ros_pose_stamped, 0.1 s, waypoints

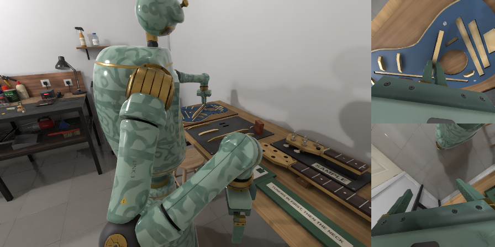R 242 -361 86, -1 1 -100, 18 98 1, 110. L 370 684 48, 0 0 -100, 88 -48 0, 7. Base. Camera 101 -662 511, 7 90 -42, 99 -10 -4
right_pose: {position: {x: 0.2416, y: -0.3608, z: 0.0857}, orientation: {x: -0.089, y: -0.996, z: -0.003, w: 0.003}}
right_gripper: {position: 0.1100}
left_pose: {position: {x: 0.3699, y: 0.6843, z: 0.0485}, orientation: {x: -0.860, y: -0.510, z: 0.000, w: 0.000}}
left_gripper: {position: 0.0070}
base: {forward: 0.0000, left: 0.0000, turn_left: 0.000}

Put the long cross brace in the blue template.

right_pose: {position: {x: 0.2413, y: -0.3613, z: 0.0849}, orientation: {x: -0.089, y: -0.996, z: -0.003, w: 0.003}}
left_pose: {position: {x: 0.3677, y: 0.6825, z: 0.0485}, orientation: {x: -0.860, y: -0.510, z: -0.001, w: 0.003}}
left_gripper: {position: 0.0000}
base: {forward: -0.0001, left: 0.0001, turn_left: 0.000}
